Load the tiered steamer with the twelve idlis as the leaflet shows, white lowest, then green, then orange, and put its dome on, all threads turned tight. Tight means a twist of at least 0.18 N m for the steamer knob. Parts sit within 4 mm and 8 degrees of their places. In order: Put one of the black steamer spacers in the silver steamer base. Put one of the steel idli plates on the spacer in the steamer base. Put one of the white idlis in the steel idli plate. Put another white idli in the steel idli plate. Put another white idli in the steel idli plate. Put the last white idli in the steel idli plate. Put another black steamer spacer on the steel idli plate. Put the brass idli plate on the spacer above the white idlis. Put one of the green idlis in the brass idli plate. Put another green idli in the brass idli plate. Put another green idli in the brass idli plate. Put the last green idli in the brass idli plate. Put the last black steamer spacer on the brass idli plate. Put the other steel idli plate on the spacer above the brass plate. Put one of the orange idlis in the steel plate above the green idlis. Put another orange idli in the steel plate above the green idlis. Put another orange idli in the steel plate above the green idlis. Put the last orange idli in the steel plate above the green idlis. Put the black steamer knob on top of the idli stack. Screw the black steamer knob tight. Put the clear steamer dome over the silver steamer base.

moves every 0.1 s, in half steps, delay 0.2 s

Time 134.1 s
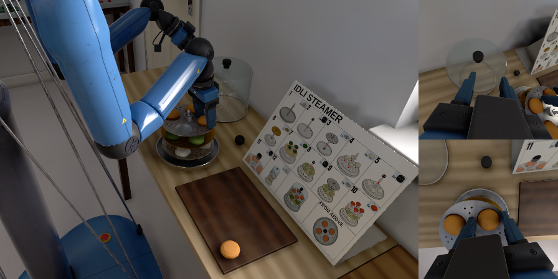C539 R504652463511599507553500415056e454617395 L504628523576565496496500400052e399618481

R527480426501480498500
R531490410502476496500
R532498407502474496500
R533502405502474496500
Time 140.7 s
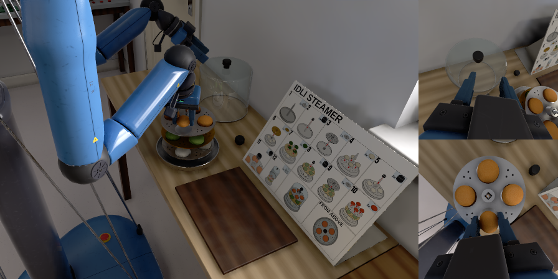C539 R488648454503596528600500490039e442618377 L504628523576565496496500400052e399618481

R500520500500500500518
R500512500
hold
hold
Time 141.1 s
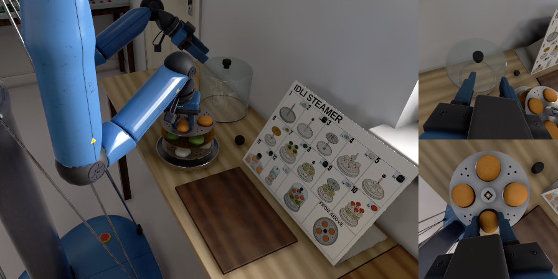C539 R488652454503596528600500490039e441618376 L504628523576565496496500400052e399618481

hold
hold
R502494501
R504474502500498500500
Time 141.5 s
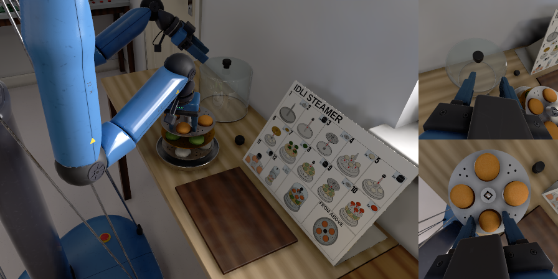C539 R488653454503596528600500490057e441618376 L504628523576565496496500400052e399618481

R511454505498496499495
R538450518496488498500
R568456533492478498500
R586470542490472497500
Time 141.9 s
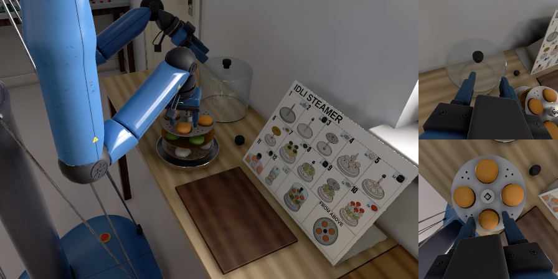C539 R490646455502596527600499493057e445618382 L504628523576565496496500400052e399618481

R592486545488470497500
R592500543489470495500
R589512541489470495500
R580538537487470494500
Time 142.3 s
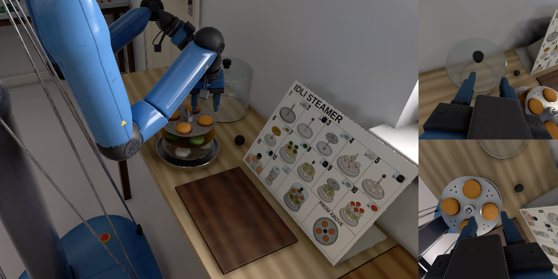C539 R506641463500598521599498512052e458616396 L504628523576565497496500400052e399618481

R569562532487472496500
R558580526488474497500
R548588521488476497500
R540594518489480495500
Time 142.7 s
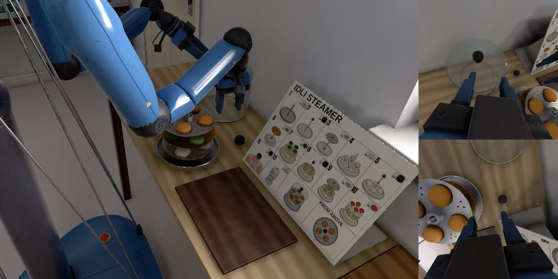C539 R524649472498599511594498534052e471611409 L504628523576565497496500400052e399618481

R533590514491482496500
R524572510493486496500
R514550507495490497500
R505526503
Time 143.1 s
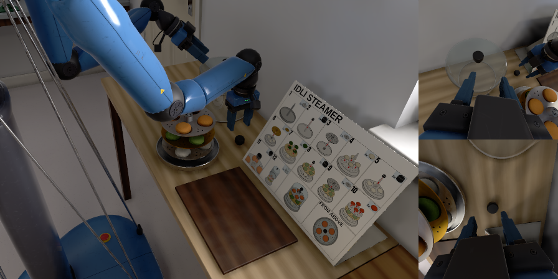C539 R534670476499600502586500550052e480604418 L504628523576565497496500400052e399618481

hold
hold
R500500500
hold
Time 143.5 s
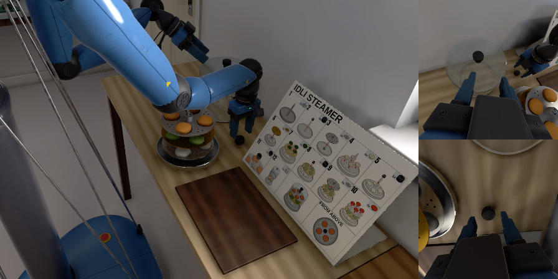C539 R535675477500600500585500553052e481603420 L504628523576565496496500400052e399618481

R500502500
R500518500
R500536500
R499538502
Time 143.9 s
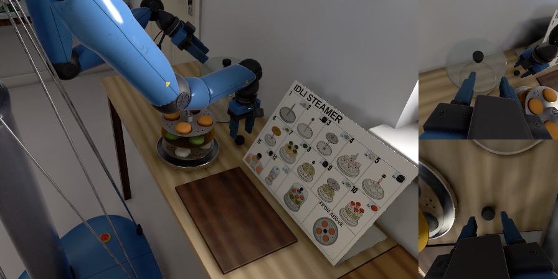C539 R535677477500600500585500553052e481603420 L504628523576565496496500400052e399618481

R499534502500498500500
R500520500
hold
hold
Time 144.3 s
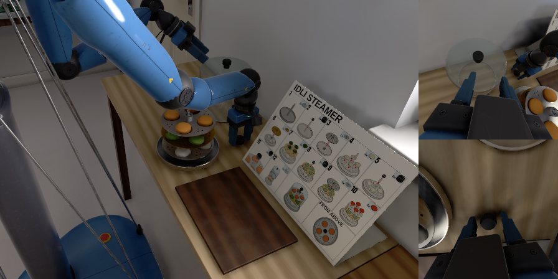C539 R535684477500600500584500554052e483601422 L504628523576565496496500400052e399618481

R498498499500500500468
hold
R500500500
hold
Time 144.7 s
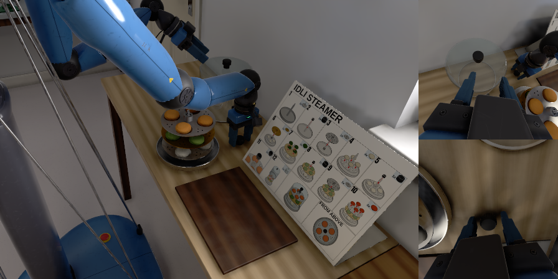C539 R535684477500600500584500554052e483601422 L504628523576565496496500400052e399618481

hold
hold
hold
hold
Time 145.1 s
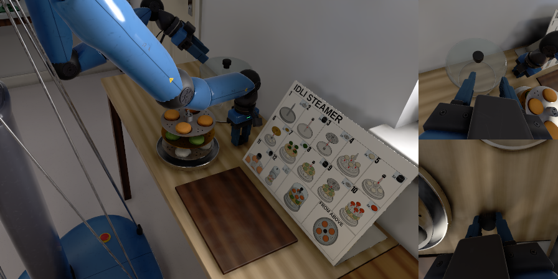C539 R535684477500600500584500554031e483601422 L504628523576565496496500400052e399618481

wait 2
R500494500 L500496500
R500482500e498484499 L500482500e498482499
R498466499e498466499 L500466500e498464499
R498454499e498458499 L498454499e500456500
R498450499e497462496 L498448499e502458501
